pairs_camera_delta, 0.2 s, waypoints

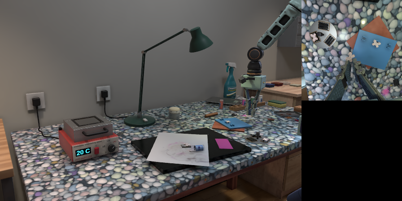R 486 58 1265, 1 97 22, -73 -15 67, 9. Base. Camera 1176, 0 -97 -22

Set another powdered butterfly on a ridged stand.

position x=-2 y=+6 z=-25 rotation rx=-0.6 ry=-8.8 rz=-2.0 grip=-1 | base forward=+0 left=+0 turn_left=+0.0
